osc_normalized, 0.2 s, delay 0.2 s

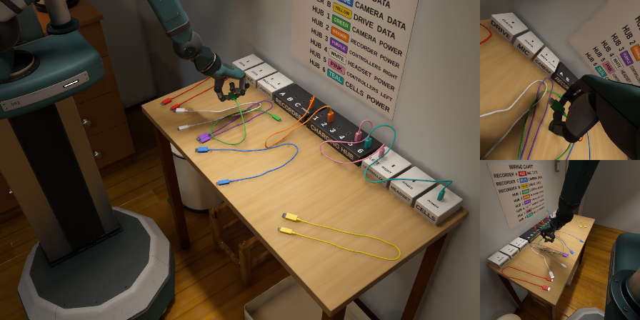R 228 517 83, 11 -2 -99, 19 98 0, 5, tips 17 32 106, 18 60 107, 6 45 63. Base. Camera 1191 -76 897, -62 39 -68, 57 82 -5

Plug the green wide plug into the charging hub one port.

[0.127, 0.037, -0.036, 0.000, 0.000, -0.053, 1.00, 0.000, 0.000, 0.000, 0.000, 0.000, 0.000, 0.000, 0.000, 0.000, 0.000, 0.000, 0.000]
